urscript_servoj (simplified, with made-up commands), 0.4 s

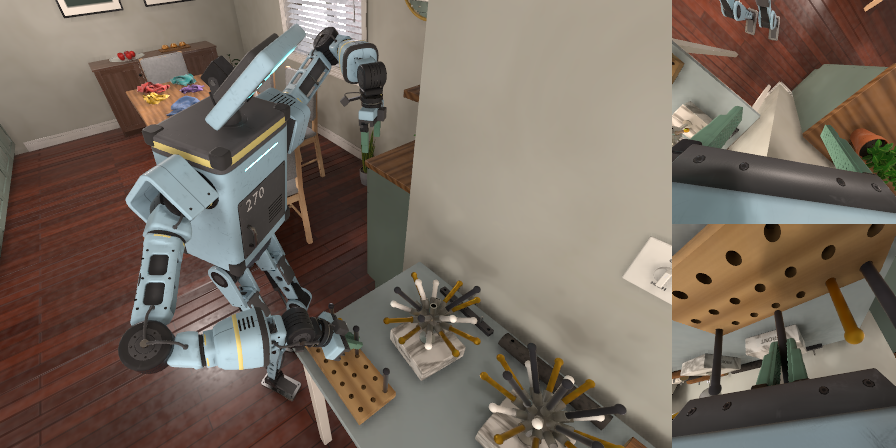R joints 50 61 -64 108 61 -35 3, 480 -242 898, 51 47 -72, -68 73 0, 11. L joints -12 128 40 120 126 -82 48, 340 291 1216, 0 0 -100, 0 100 0, 110. Torso joints 508. Base. Camera 678 -714 1742, -34 69 -64, 92 39 -6
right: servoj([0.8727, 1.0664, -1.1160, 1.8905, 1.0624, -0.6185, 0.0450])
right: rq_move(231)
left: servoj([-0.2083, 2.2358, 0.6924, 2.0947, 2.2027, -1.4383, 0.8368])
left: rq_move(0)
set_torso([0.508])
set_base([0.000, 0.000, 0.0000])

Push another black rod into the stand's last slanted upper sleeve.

right: servoj([1.0092, 1.0168, -1.0686, 1.9954, 1.0832, -0.8646, 0.1474])
right: rq_move(255)
left: servoj([-0.2091, 2.2357, 0.6920, 2.0940, 2.2022, -1.4382, 0.8361])
set_base([0.000, 0.000, 0.0001])
